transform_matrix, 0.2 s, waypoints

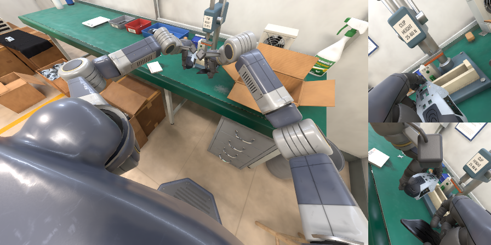R 593 229 124, 12 16 -98, 72 67 20, 15, tips 17 26 106, 17 68 108, 6 44 64, -10 42 58, -22 41 52. L 663 377 112, 36 2 -93, -93 -11 -36, 96, tips 15 8 123, 22 -116 119, 3 -108 124, -12 -65 121, -29 -73 110. Camera 93 40 480, 46 30 -83, 54 -84 0
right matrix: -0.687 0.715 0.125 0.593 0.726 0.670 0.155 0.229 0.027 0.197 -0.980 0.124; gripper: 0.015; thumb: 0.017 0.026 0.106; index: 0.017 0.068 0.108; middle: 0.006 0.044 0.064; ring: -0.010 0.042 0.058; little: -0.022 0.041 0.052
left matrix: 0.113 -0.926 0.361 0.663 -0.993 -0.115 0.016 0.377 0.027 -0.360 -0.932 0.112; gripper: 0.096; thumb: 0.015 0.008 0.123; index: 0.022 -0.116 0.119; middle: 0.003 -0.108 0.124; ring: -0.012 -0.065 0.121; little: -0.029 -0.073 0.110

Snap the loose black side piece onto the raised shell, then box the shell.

right matrix: -0.515 0.851 0.103 0.609 0.832 0.467 0.298 0.230 0.205 0.240 -0.949 0.162; gripper: 0.000; thumb: 0.018 0.029 0.105; index: 0.018 0.063 0.106; middle: 0.006 0.044 0.065; ring: -0.010 0.041 0.058; little: -0.021 0.041 0.053
left matrix: 0.229 -0.841 0.491 0.661 -0.964 -0.265 -0.004 0.367 0.134 -0.472 -0.871 0.137; gripper: 0.090; thumb: 0.014 -0.015 0.124; index: 0.020 -0.096 0.125; middle: 0.005 -0.092 0.126; little: -0.029 -0.073 0.111
